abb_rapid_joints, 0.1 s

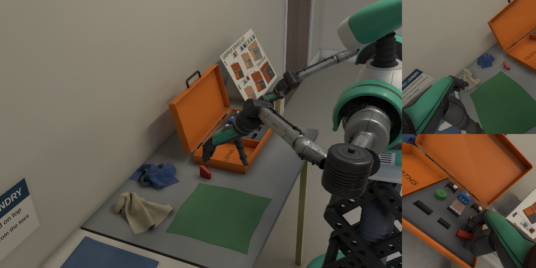R joints 58 75 -79 106 44 -39 49, 499 -335 851, 3 0 -100, 100 5 3, 11, tips 15 34 125, 24 61 125, 7 60 126, -10 43 56, -22 42 51. L joints 36 96 -27 134 72 -63 47, 412 301 1062, 0 0 -100, -100 2 0, 96, tips 15 12 123, 21 -106 124, 4 -106 125, -13 -107 122, -28 -104 102. Torso joints 299. Base. Camera -42 1355 1838, 39 -77 -51, -91 -42 -6
T_ROB_R: MoveAbsJ [58.1,74.9,-79.1,105.7,43.6,-38.9,48.8], vmax, fine, tool0;
T_ROB_R: g_MoveTo 11.3;
T_ROB_R: Set_thumb [15.0,33.9,125.0];
T_ROB_R: Set_index [23.8,60.6,125.4];
T_ROB_R: Set_middle [6.6,59.7,125.8];
T_ROB_R: Set_ring [-10.0,43.3,55.8];
T_ROB_R: Set_little [-21.8,41.6,51.1];
T_ROB_L: MoveAbsJ [36.4,96.3,-26.6,134.4,72.1,-63.1,46.6], vmax, fine, tool0;
T_ROB_L: g_MoveTo 96.0;
T_ROB_L: Set_thumb [15.1,12.0,123.1];
T_ROB_L: Set_index [21.1,-105.7,124.2];
T_ROB_L: Set_middle [4.0,-106.2,125.3];
T_ROB_L: Set_ring [-12.5,-106.9,121.6];
T_ROB_L: Set_little [-28.1,-104.4,102.2];
Set_torso [299.2];
Set_base [0.0,0.0,0.0];

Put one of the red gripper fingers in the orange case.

T_ROB_R: MoveAbsJ [58.0,74.9,-79.2,105.7,43.6,-38.9,48.9], vmax, fine, tool0;
T_ROB_R: g_MoveTo 14.2;
T_ROB_R: Set_thumb [15.0,31.9,125.0];
T_ROB_R: Set_index [23.9,62.3,125.3];
T_ROB_R: Set_middle [6.3,61.2,125.6];
T_ROB_R: Set_ring [-10.1,43.5,55.6];
T_ROB_R: Set_little [-21.4,41.6,51.0];
T_ROB_L: MoveAbsJ [36.4,96.2,-26.6,134.4,72.1,-63.1,46.6], vmax, fine, tool0;
